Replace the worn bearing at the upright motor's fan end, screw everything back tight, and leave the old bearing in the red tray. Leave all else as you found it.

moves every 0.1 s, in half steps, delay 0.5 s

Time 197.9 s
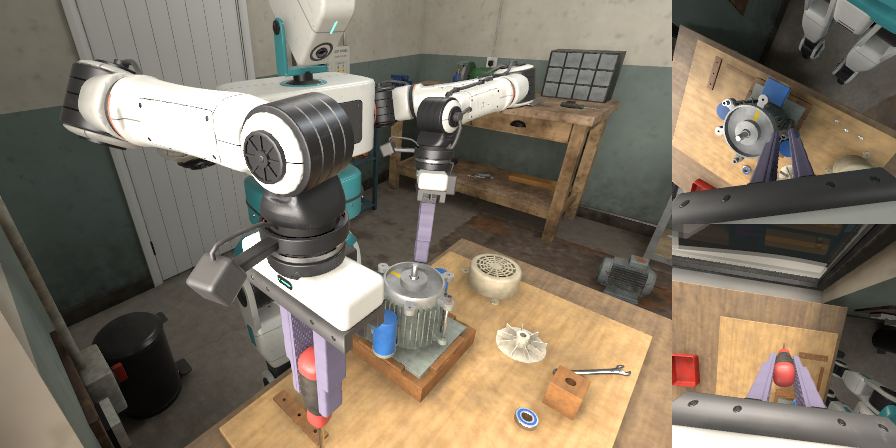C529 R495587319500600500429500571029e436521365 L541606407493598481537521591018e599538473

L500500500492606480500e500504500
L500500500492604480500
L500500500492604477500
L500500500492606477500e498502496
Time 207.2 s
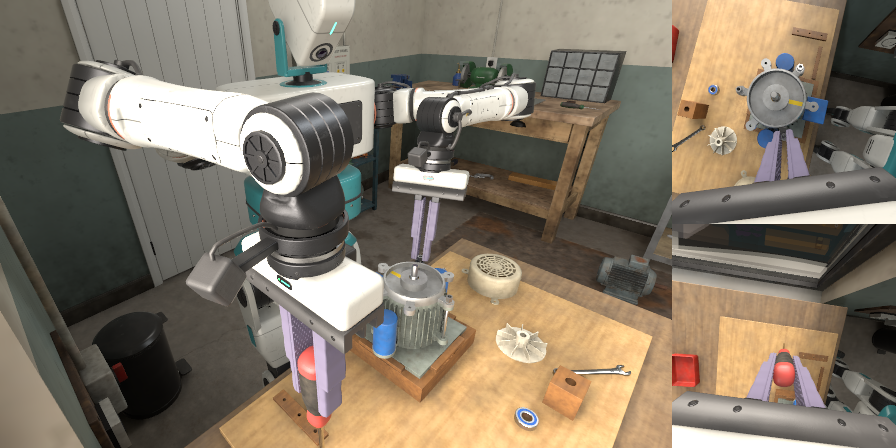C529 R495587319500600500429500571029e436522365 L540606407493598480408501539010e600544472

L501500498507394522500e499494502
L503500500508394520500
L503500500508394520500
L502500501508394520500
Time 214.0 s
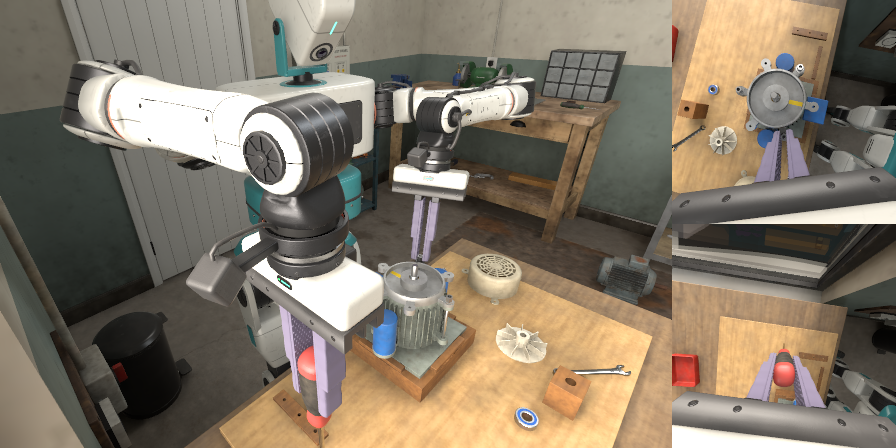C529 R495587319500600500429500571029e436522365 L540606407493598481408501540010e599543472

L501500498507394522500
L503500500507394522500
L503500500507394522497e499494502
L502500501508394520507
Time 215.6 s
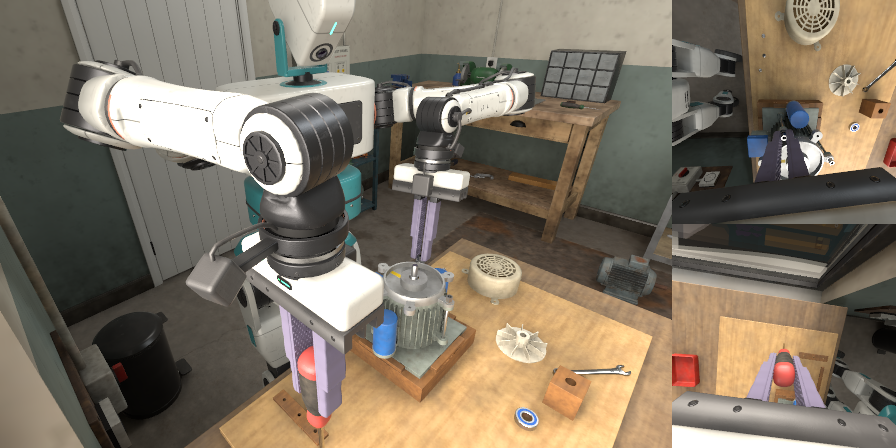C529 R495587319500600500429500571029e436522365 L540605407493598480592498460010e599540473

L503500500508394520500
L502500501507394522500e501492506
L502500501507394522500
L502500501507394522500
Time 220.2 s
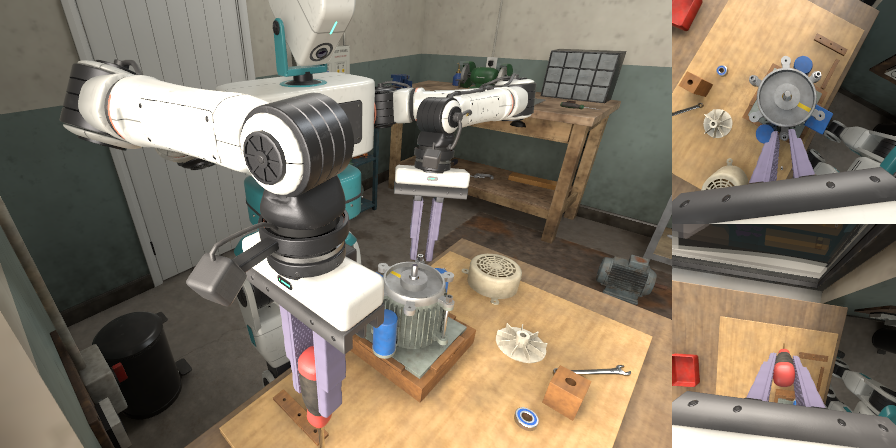C529 R495587319500600500429500571029e436522365 L541606407493598481405499531018e600543472

L501500498504474505500
L501500498505430513500
L501500498506400519500
L501500498507390522500e500492503
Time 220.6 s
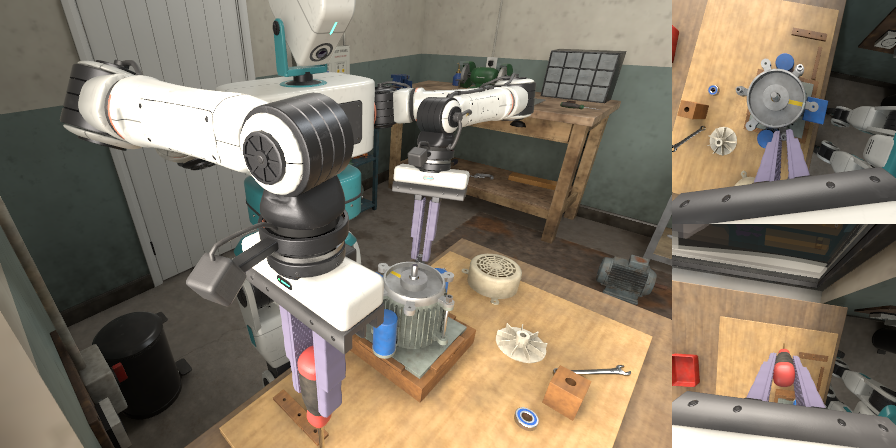C529 R495587319500600500429500571029e436522365 L540606407493598480408501540010e600544473

L501500498508388523500
L503500500508388523497
L502500501508388523507e500494503
L502500501507388522500
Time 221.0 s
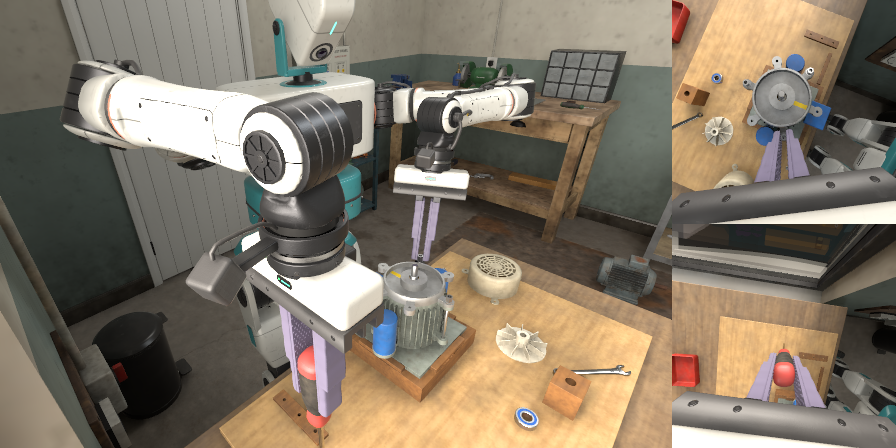C529 R495587319500600500429500571029e436522365 L540606407493598480400494506010e600544472

L500500500507390522500
L500500500508390523500e500494503
L500502500508388523500
L500502500508388523500
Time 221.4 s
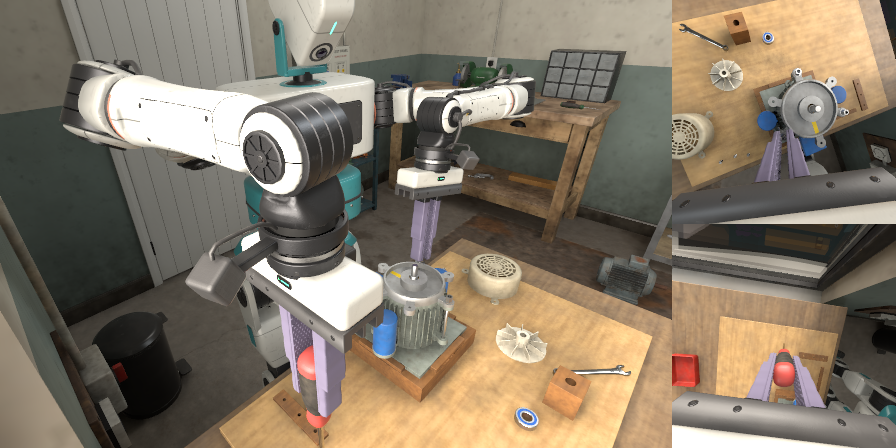C529 R495587319500600500429500571029e436522365 L540606407493598481432481429011e600542473

L500502500508390523500
L500502500508390523500e500492503
L500502500509390521500
L500502500509390521500
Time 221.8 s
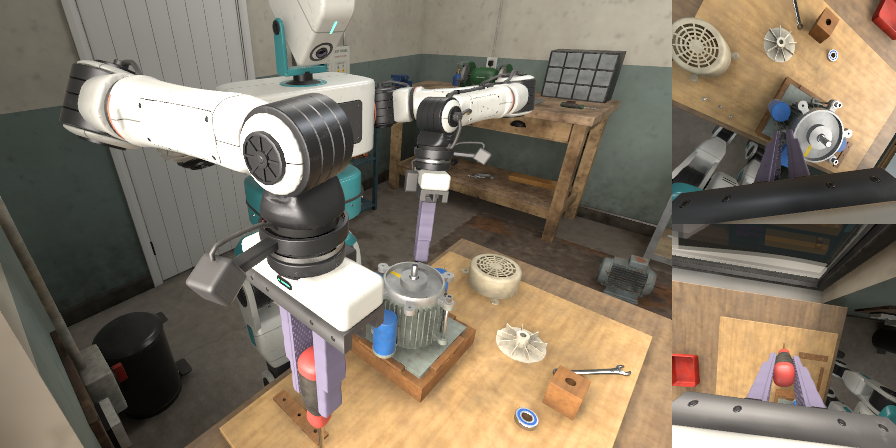C529 R495587319500600500429500571029e436522365 L540605407493598480512481403010e599541473

L500500500508388523500
L501500498508388523500e500492503
L501500498508390523500
L501500498507390522500
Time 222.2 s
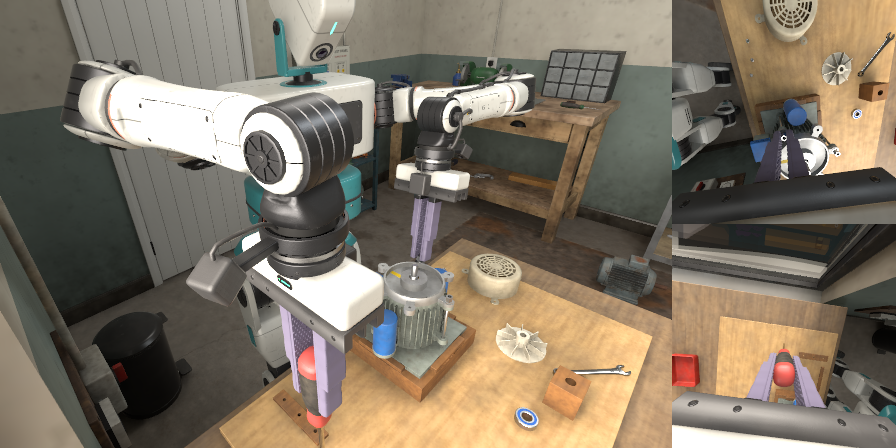C529 R495587319500600500429500571029e436522365 L540605407492598480584495445010e599540473

L503500500505414518500
L503500500503458510500
hold
hold
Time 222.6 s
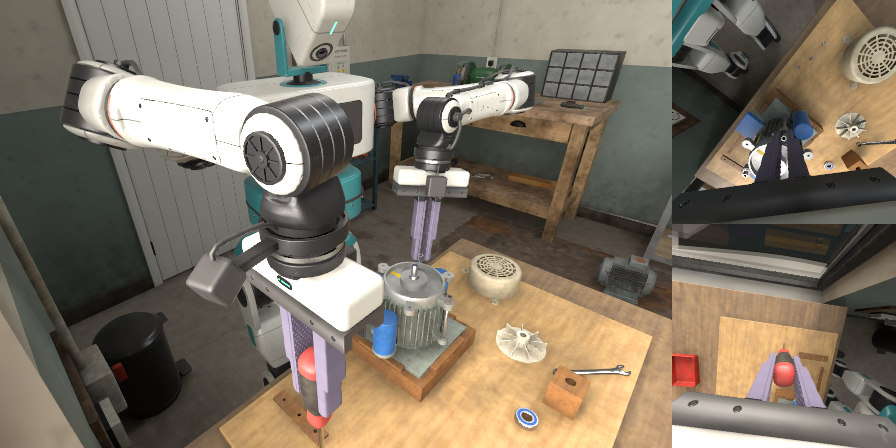C529 R495587319500600500429500571029e436522365 L540606407493598481596512527010e599539473

L503500500498500499510
L503500500498500499508
hold
hold
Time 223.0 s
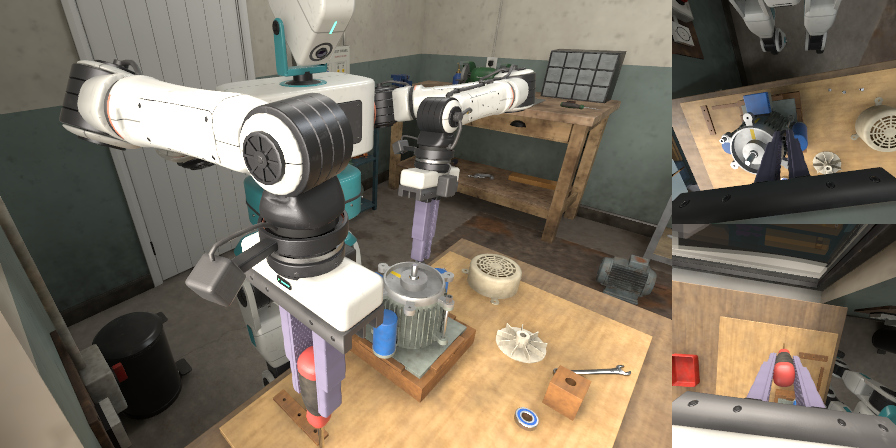C529 R495587319500600500429500571029e436522365 L540605407492598481569519570011e599539473

hold
hold
L497500500500510497500e498492499
L497500500497548490500
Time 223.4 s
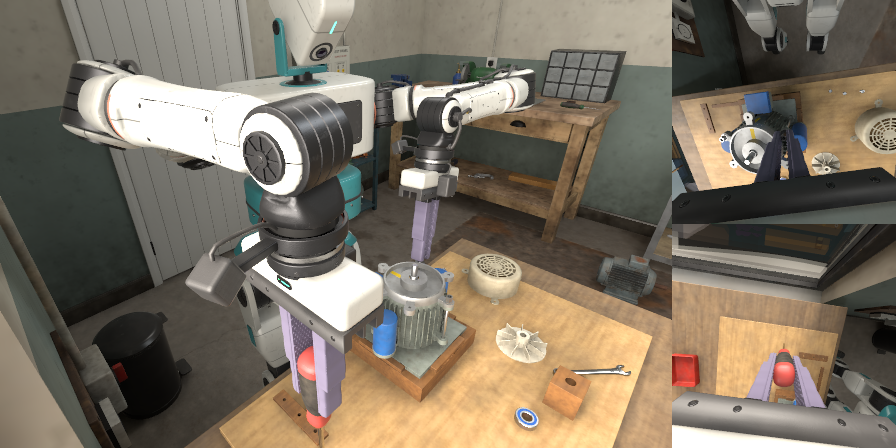C529 R495587319500600500429500571029e436522365 L540605407493598480569519570011e599539473

L498500499494588484500
L500500500493606478500
L502500501492612477500e500502500
L500502500492612477500
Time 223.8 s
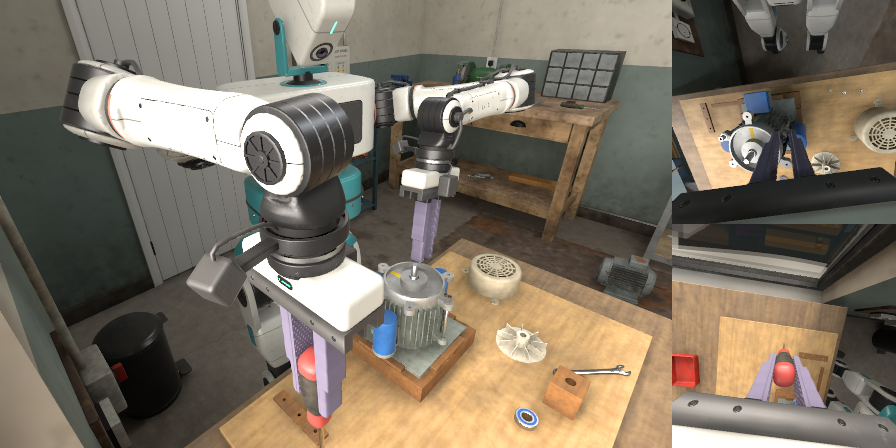C529 R495587319500600500429500571029e436521365 L541606407493598480570519569019e599538473

L500500500492610477500
L500500500492610477500e500502500
L500500500493612478500
L500500500493612478500
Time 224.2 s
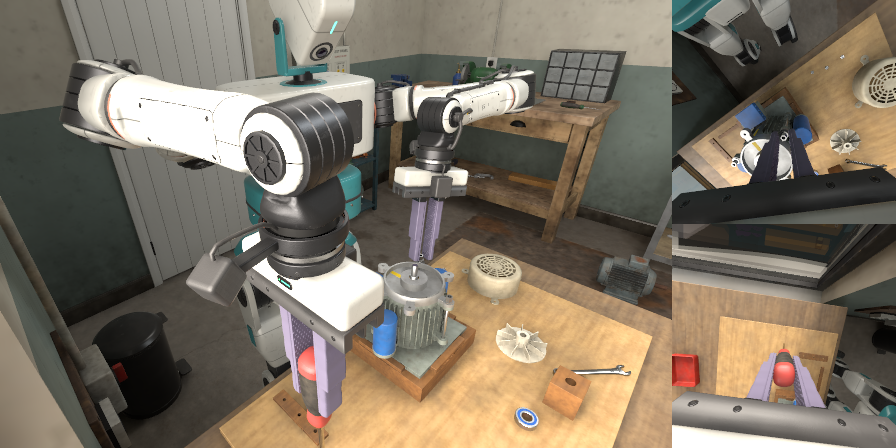C529 R495587319500600500429500571029e436522365 L540605407493598481599509510019e599540473

L500500500492610477500e502502501
L500500500491610479500
L500500500492610477500
L500500500492610477500
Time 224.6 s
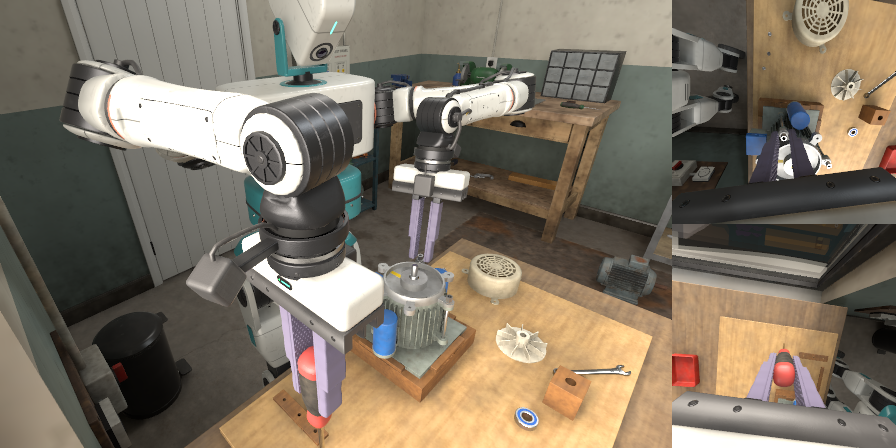C529 R495587319500600500429500571029e436522365 L541606407493598480573491432019e599541473

L500500500492612477500e500500500
L500500500492612477500
L500500500493610478500
L500500500493610478500
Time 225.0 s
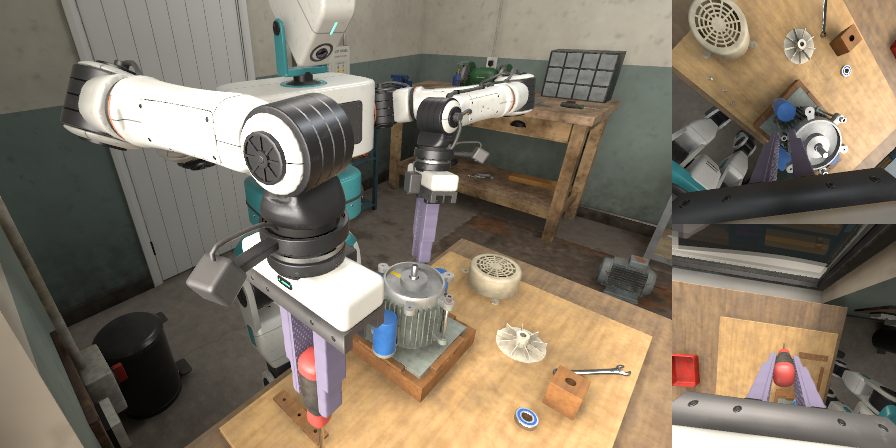C529 R495587319500600500429500571029e436522365 L541606407493598480495480402019e599542472

L500500500491612479500e500500503
L500500500491612479500
L500500500492602480491
L500500500496562488500
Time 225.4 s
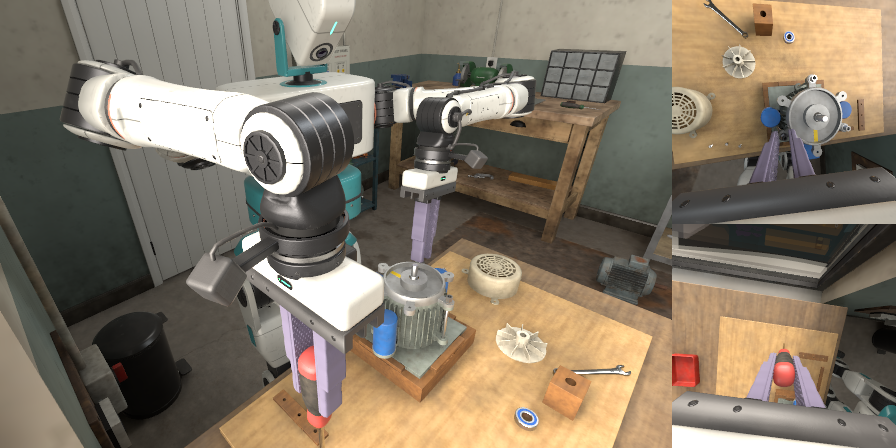C529 R495587319500600500429500571029e436522365 L540606407493598480420483442019e599543472

L500500500499522494500
hold
hold
L500500500500500500497
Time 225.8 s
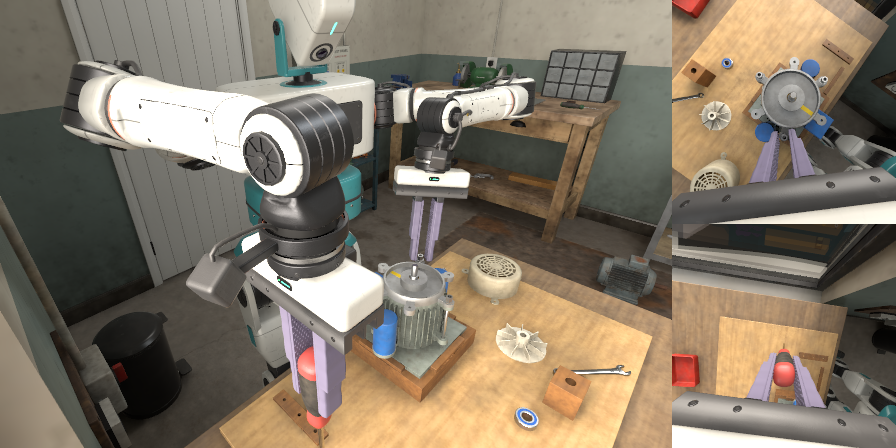C529 R495587319500600500429500571029e436522365 L540606407493598480403497522019e600544472

hold
hold
L500500500500492503500
L500500500503452510500
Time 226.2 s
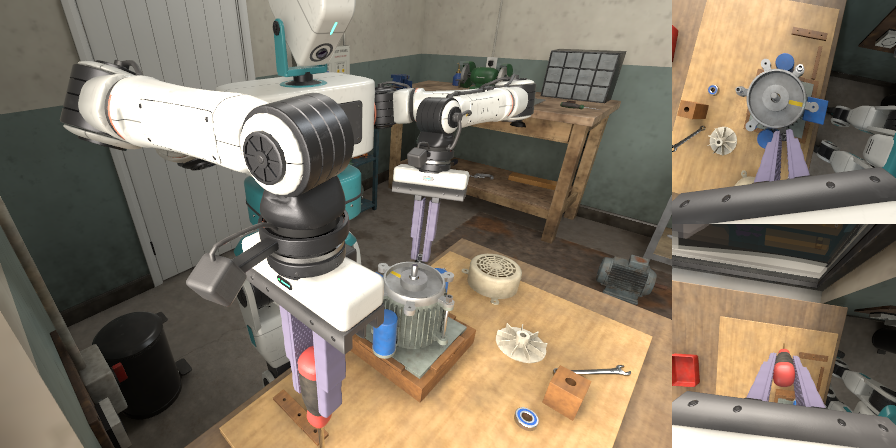C529 R495587319500600500429500571029e436522365 L540606407493598481408502540010e599544472

L500500500506410516500e498492499
L500500500507392522500
L500500500507390525500
L500500500507390525500e499494502
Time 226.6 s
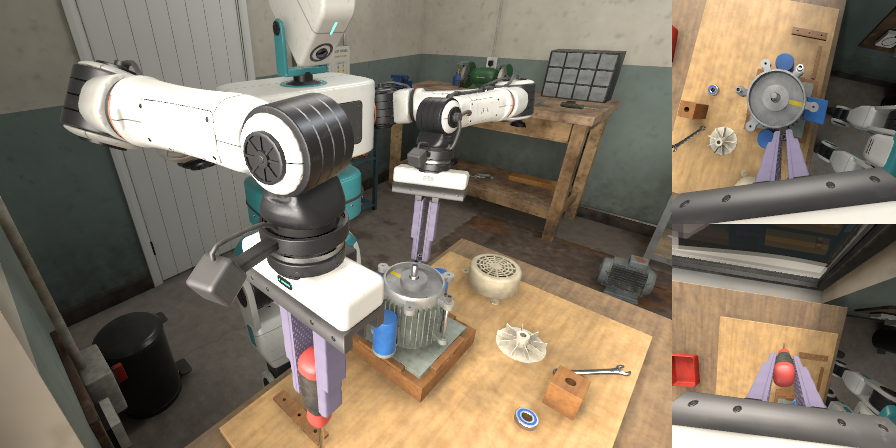C529 R495587319500600500429500571029e436522365 L540606407493598481408501539009e600544472

L500500500508388523500
L500500500508388523500
L500500500507390525500e499496502
L500500500507390525507
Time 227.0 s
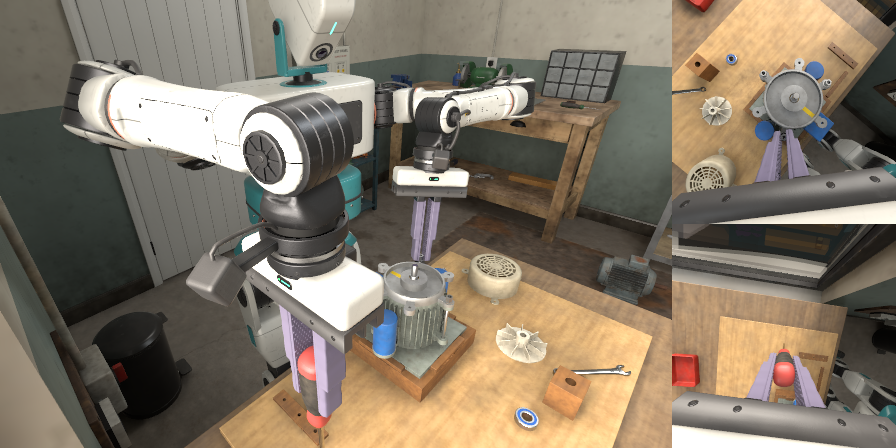C529 R495587319500600500429500571029e436522365 L540606407493598480404488474010e600543472

L500500500508388523500
L500500500507388522500e500494503
L500502500507390522500
L500502500507390522500
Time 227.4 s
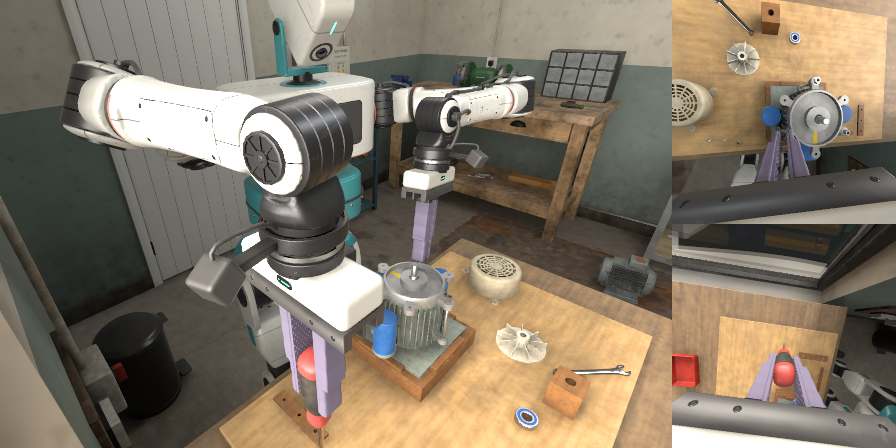C529 R495587319500600500429500571029e436522365 L540606407494598481459480411010e599542472

L500502500508388523500e500492503
L500502500508388523500
L500500500508390523500
L501500498508390523500
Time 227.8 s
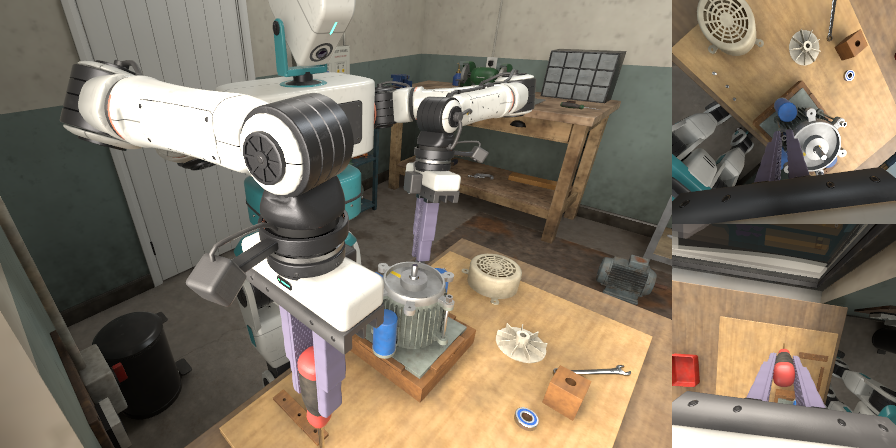C529 R495587319500600500429500571029e436522365 L540605407493598481543485411010e599541473

L501500498508388523500e499490502
L501500498508388523500
L501500498508396520500
L501500498504436512500
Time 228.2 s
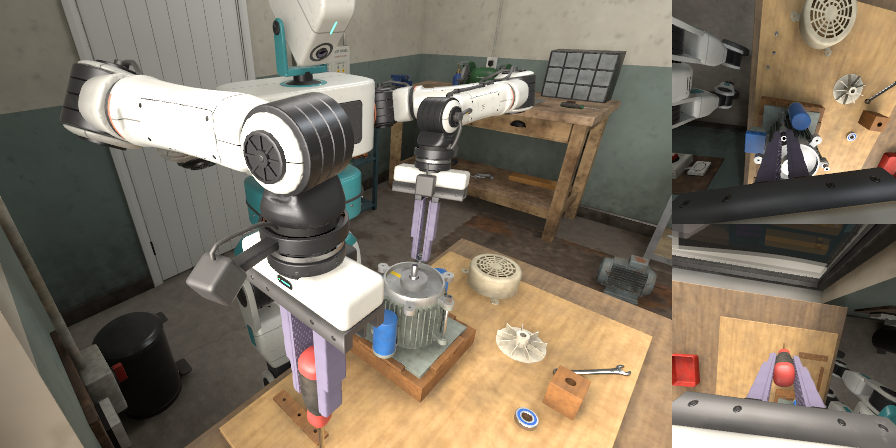C529 R495587319500600500429500571029e436522365 L540606407493598480597502474010e599540473

hold
L501500498499498502500
hold
L501500498499500502510
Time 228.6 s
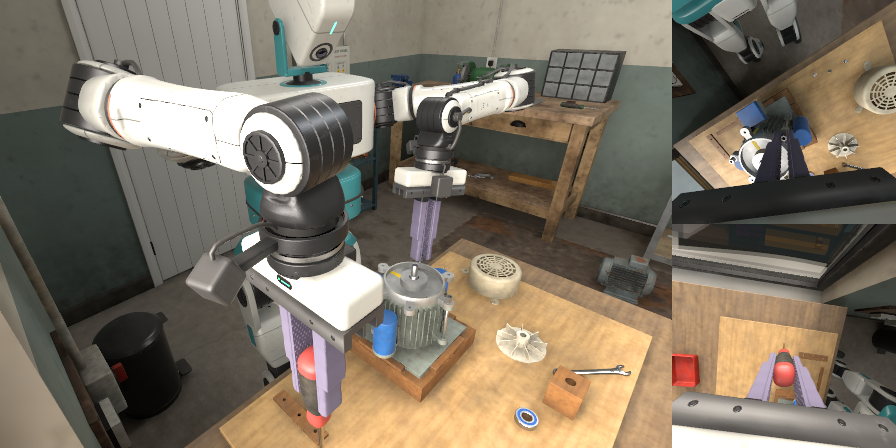C529 R495587319500600500429500571029e436522365 L540606407493598481582517555011e599538473

L501500498500500500508
hold
hold
L499500502498508499500
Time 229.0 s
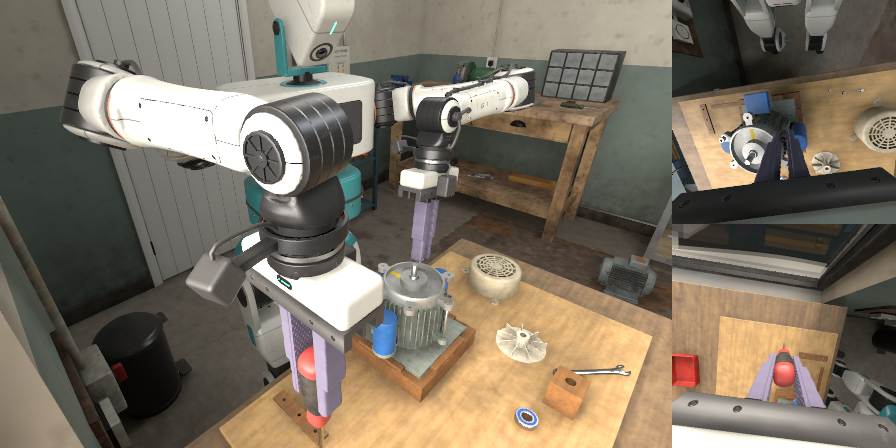C529 R495587319500600500429500571029e436522365 L540605407493598481570519569011e599539473

L499500502499544492500
L500500500500584483500
L500500500499602480500e494498488
L499500502499606480500
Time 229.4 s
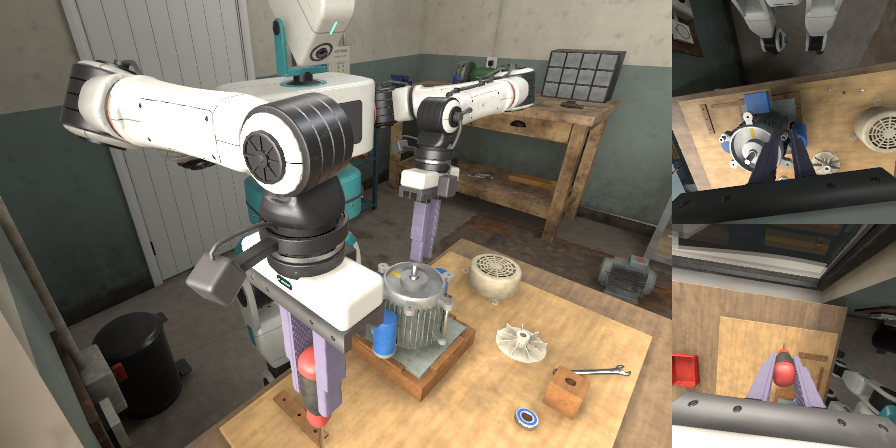C529 R495587319500600500429500571029e436522365 L541605407493598481570518569021e599538473

L500498500499606480500
L500498500500606483500
L500500500501606484500e491500484
L500500500503608485500
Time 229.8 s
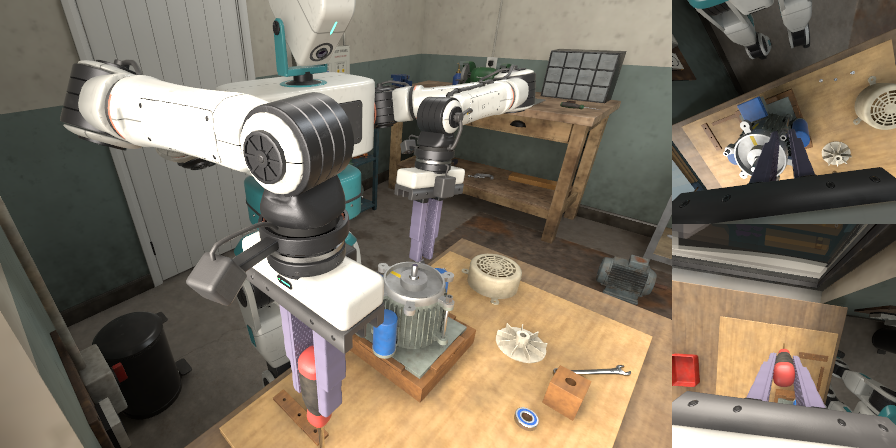C529 R495587319500600500429500571029e436522365 L541605407494598483594512533019e598539471

L500498500502608487500
L500498500502606490500
L500500500502606490500e492500487
L500500500502608490500
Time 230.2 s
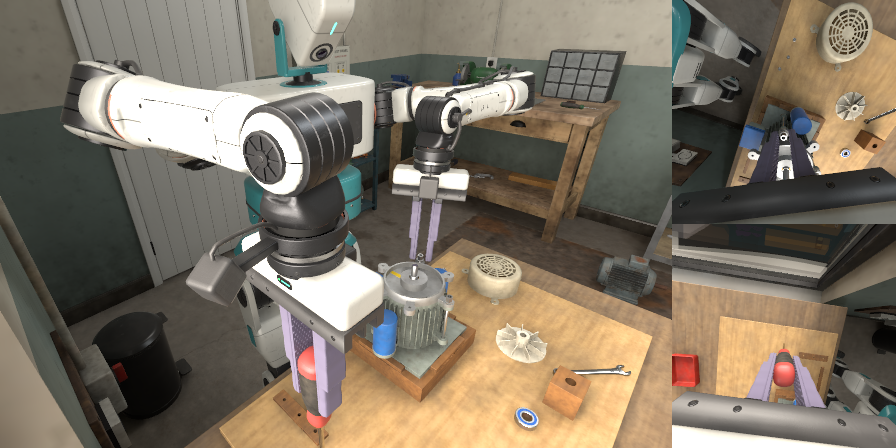C529 R495587319500600500429500571029e436522365 L541605407495599488589499455019e597540468

L500498500503608492500
L500498500505608493500
L500500500505608493500e492502487
L500500500505600496482
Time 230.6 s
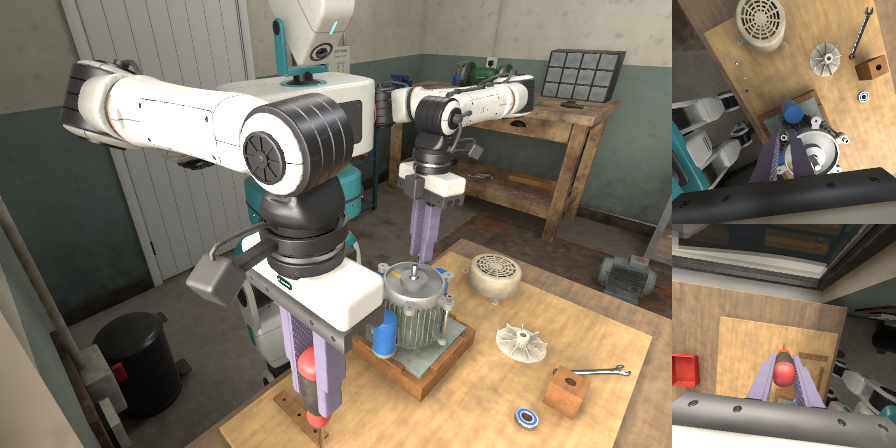C529 R495587319500600500429500571029e436522365 L541605407497600493527494404019e595541465

L500498500503560500500
L500500500500520500500
L500500500
L500500500500492500500
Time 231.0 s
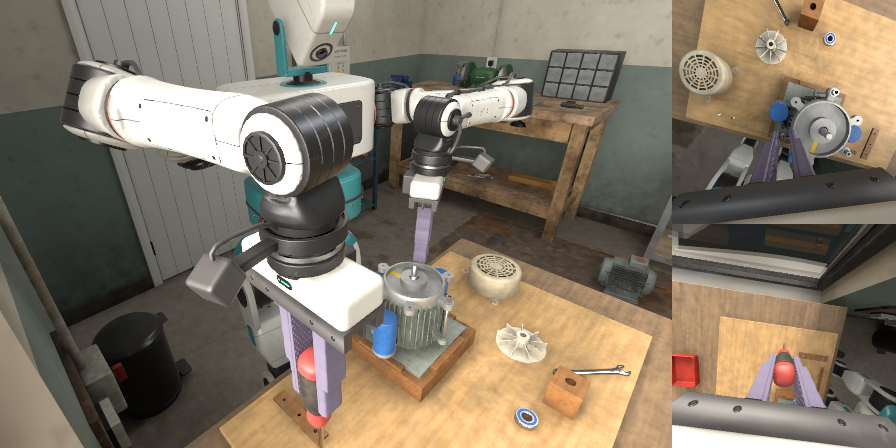C529 R495587319500600500429500571029e436522365 L540605407499600498447498415019e593542462

L500500500500456500500
L500500500500420500500e499488502
L500500500500402500500
L500500500500398500500
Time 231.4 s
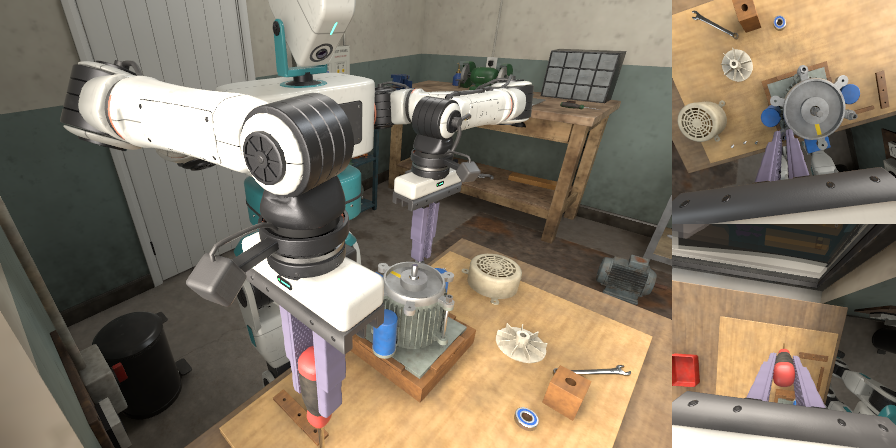C529 R495587319500600500429500571029e436522366 L541605407500600500420500441009e593543461

L500500500500400500500
L498500499500400500500e499486502
L498500499500398500500
L498500499500398500500
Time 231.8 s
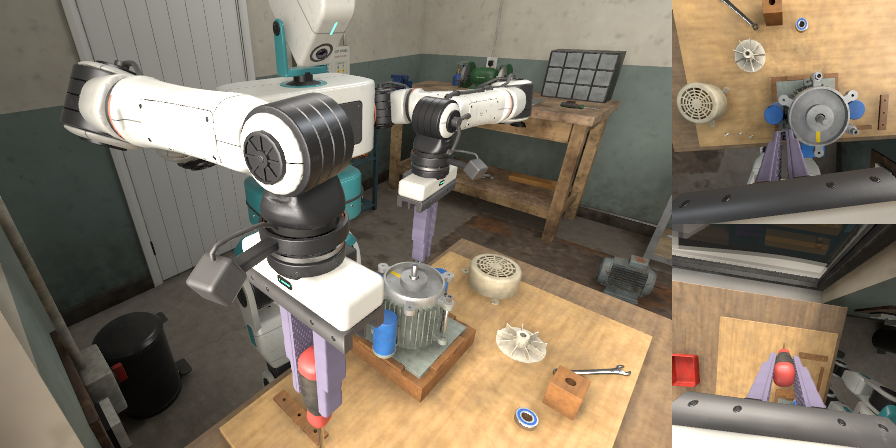C529 R495587319500600500429500571029e436522365 L541605407500600500451500413009e593541461

L498500499500400500500e497488500
L500500497500400500500
L500500497500398500500e498482503
L500500497500398500500
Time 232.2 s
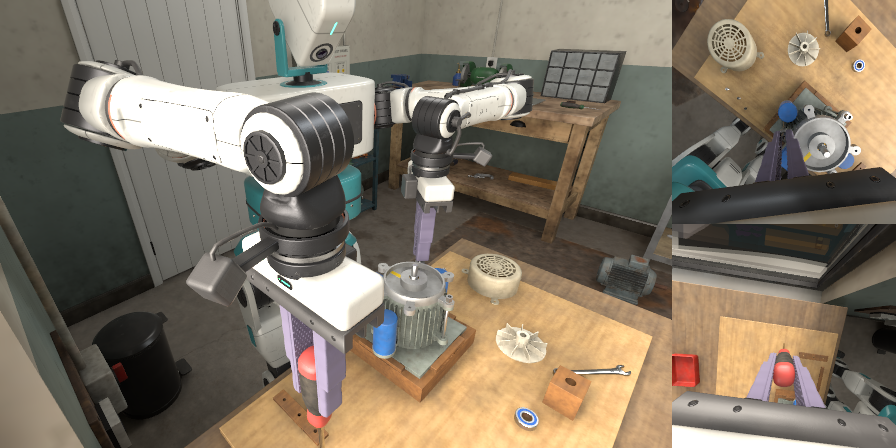C529 R495587319500600500429500571029e436522365 L541605407500600500526500403009e593539462

L500500497500400500500
L500500497500400500500
L501500498500398500500e498484503
L501500498500398500500
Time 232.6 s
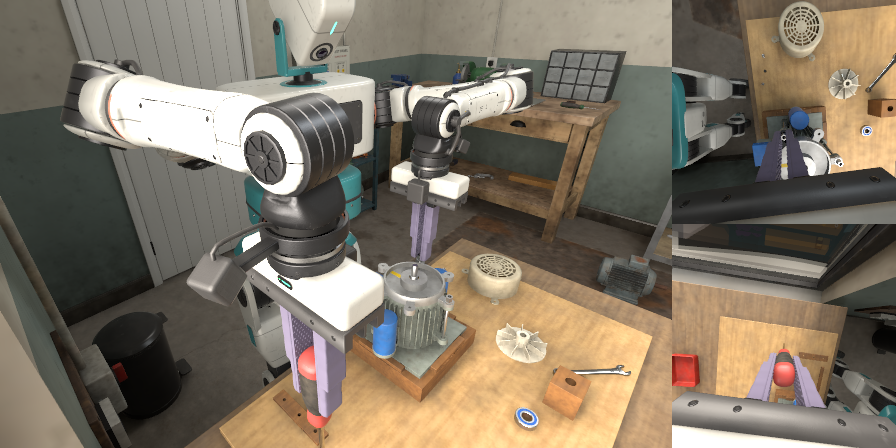C529 R495587319500600500429500571029e436522365 L541605407500600500586500449009e592536462

L501500498498400499500
L501500498498406499500e495482504
L501498498500442500500
L501496498500480500500
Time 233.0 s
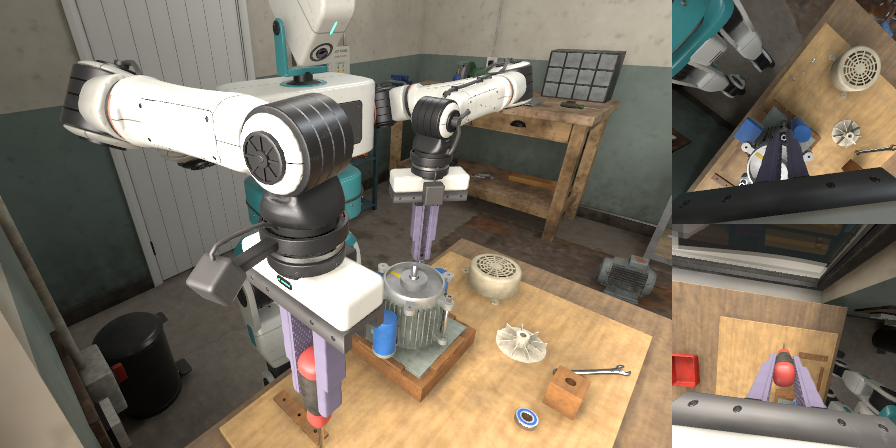C529 R495587319500600500429500571029e436522365 L540605407500600501597500524009e591533462

hold
hold
hold
L501486498
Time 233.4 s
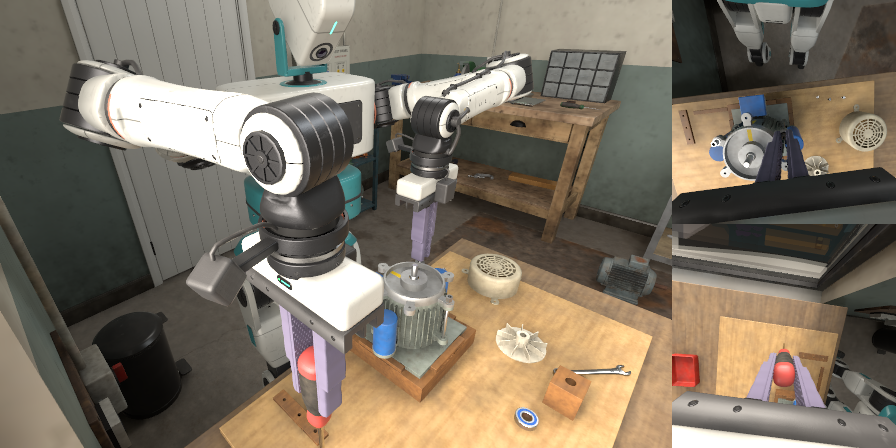C529 R495587319500600500429500571029e436522365 L540605407500600500558500581009e591530463

L502472501500498500500
L511472515500488500500
L524480529500472500500
L546490552500448500500
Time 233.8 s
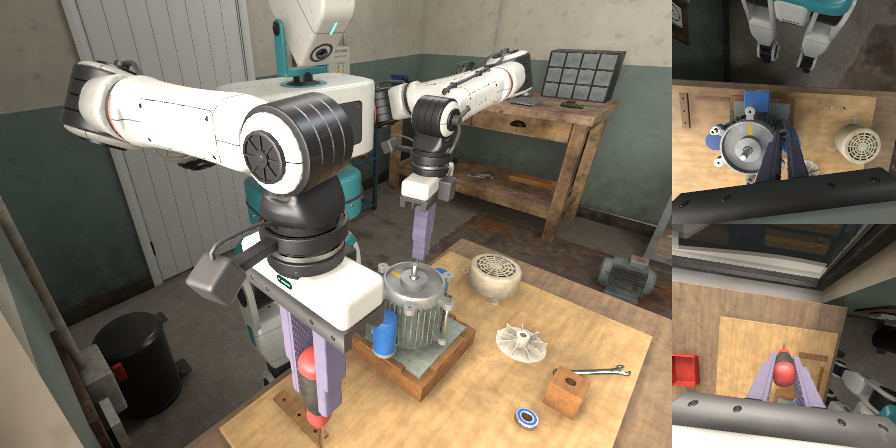C529 R495587319500600500429500571029e436522366 L540604407500600500555500583009e590530463

L564502572502426501500e540492589
L565520578502422501500
L557542569500430500500
L540572548501452498500
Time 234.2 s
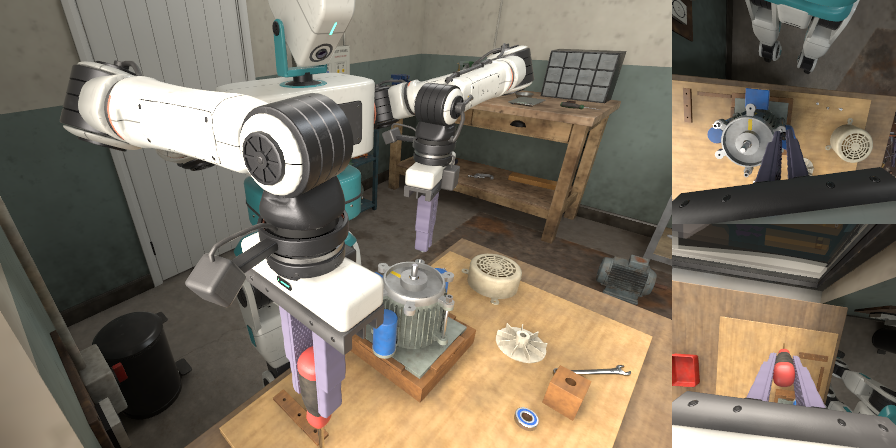C529 R495587319500600500429500571029e436522365 L543599410500600500546500589009e592527467

L522598525503474500500
L509610509
L503612502500498500500e505544479
L500608500e503542478
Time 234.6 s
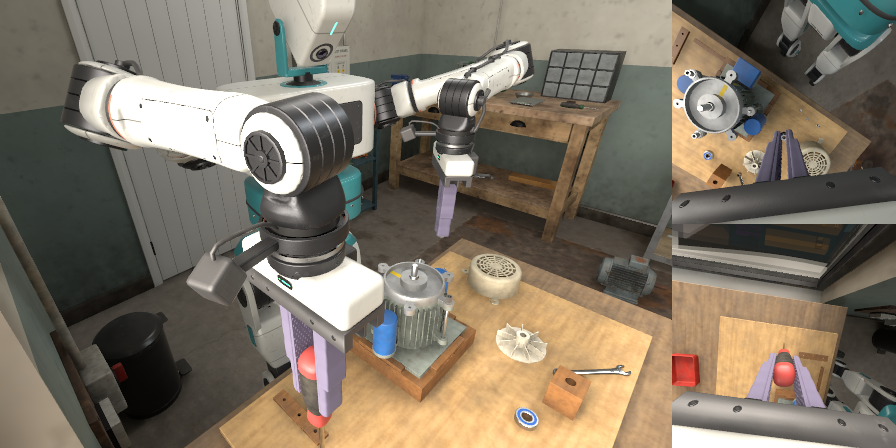C529 R495587319500600500429500571029e436522365 L557603426500600499492501600009e601528487

L498598499e502544480
L498570499
L500540500
L500522500
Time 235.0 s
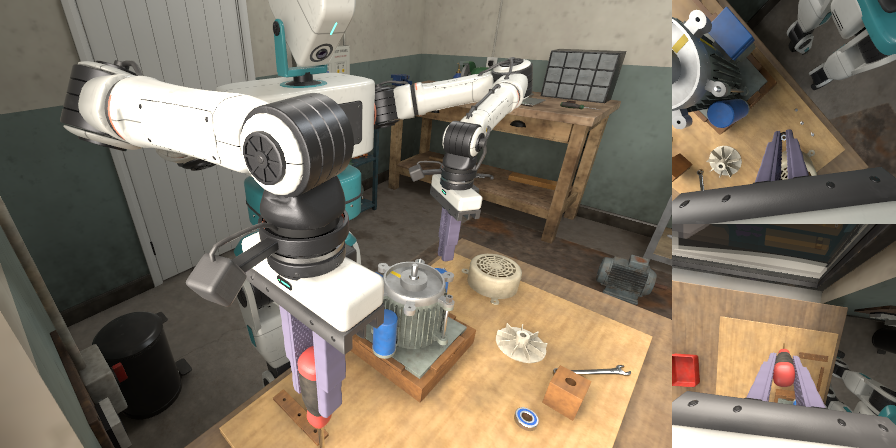C529 R495587318500600500429500571029e436522365 L560627429500600501480499598009e604539486

L500516500
hold
hold
L500504500500500500510
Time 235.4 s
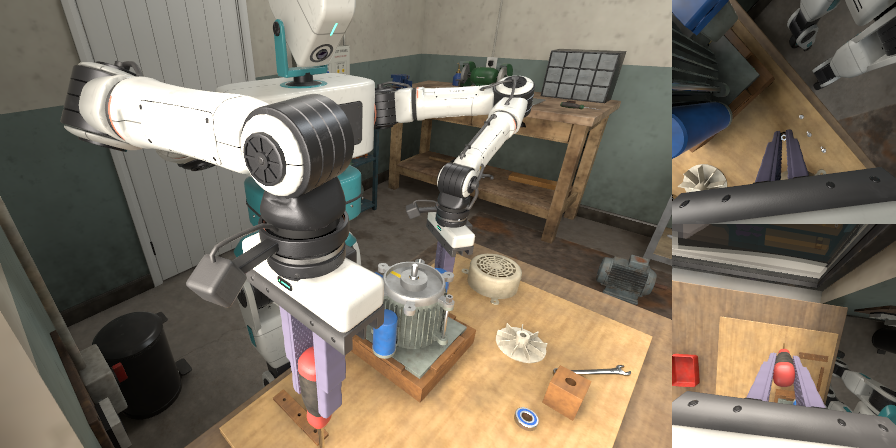C529 R495587318500600500429500571029e436522366 L560643429500600500480499598009e604546483

L500504500500500500509
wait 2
L501498498
L500486500
L500470500
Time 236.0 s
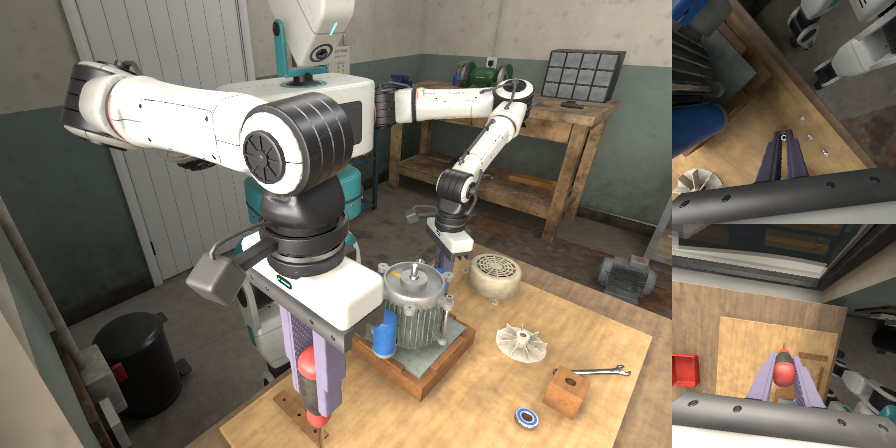C529 R495587319500600500429500571029e436522366 L560644429500600500480500598009e604547482

L500444500
L500420500e499458516
L500398500e498448523
L500386500500502500500e494446523
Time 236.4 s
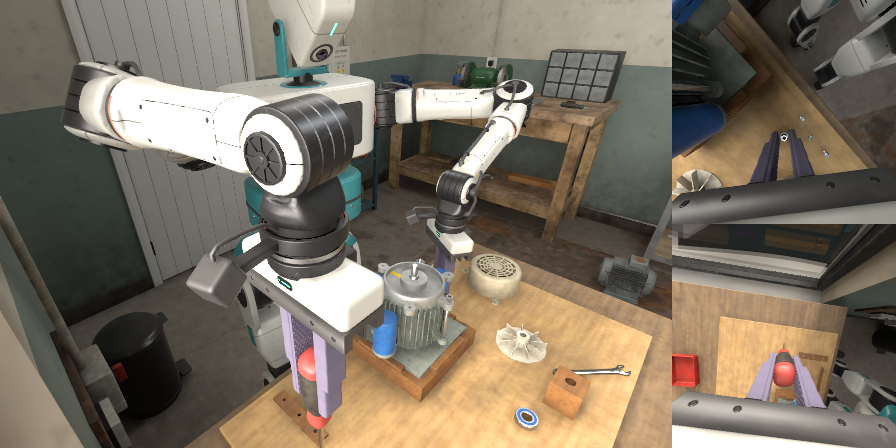C529 R495587319500600500429500571029e436522366 L560644429500600501480499598018e604547483

L499384494500516500500
L498390486502536501500
L493418475503568502500
L491448464502596504500
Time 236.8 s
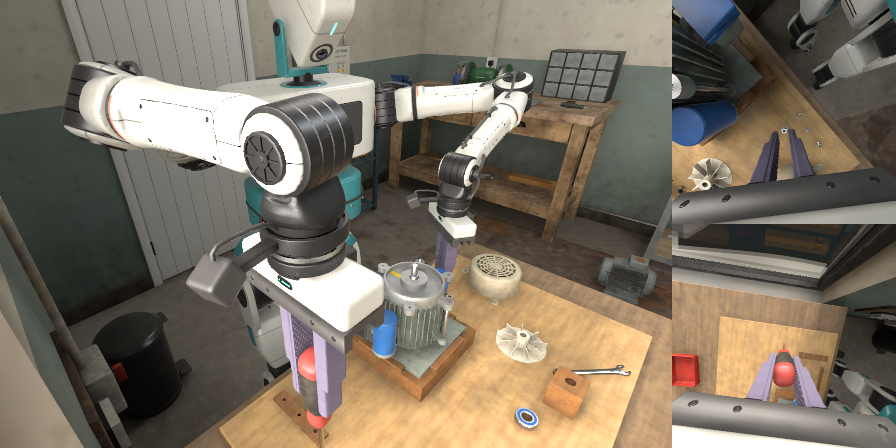C529 R495587319500600500429500571029e436522365 L560630429500600500480500598018e604539487

L492470460502606504500e488498458
L492484460501608506500e487500456
L490492459501608506500
L490496459500608507500
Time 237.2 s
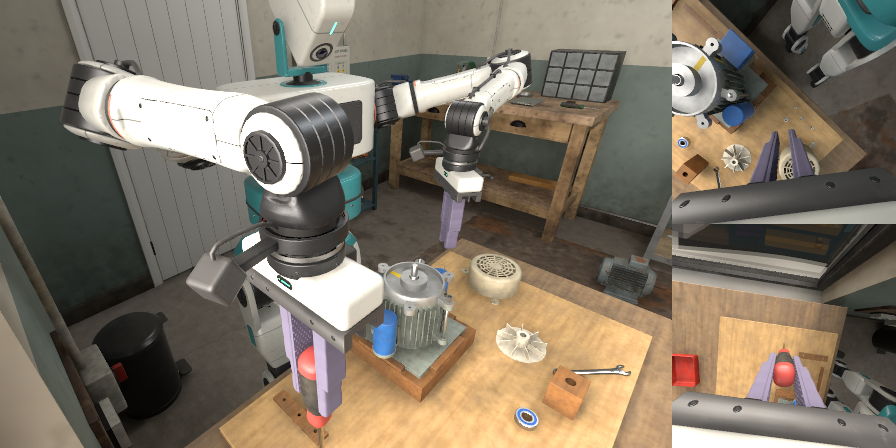C529 R495587319500600500429500571029e436522365 L559605427499600500500500600018e602530488

L492500460497608508500
L492502460497608508500e488516462
L492500460497608508500e484514460
L490500459496608509500e483516461
